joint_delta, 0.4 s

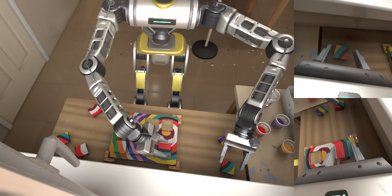R joints 74 12 -77 53 -72 60 -57, 581 44 870, 5 69 -72, 100 -8 0, 49. L joints 89 58 -110 87 -113 27 32, 611 312 854, 69 -18 -70, -25 -97 0, 70. Torso joints 361. Base. Camera 842 13 1643, -54 -6 -84, -10 100 -2

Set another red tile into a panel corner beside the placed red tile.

R493460507432511519435490 L500500500500501499499500 B500500500
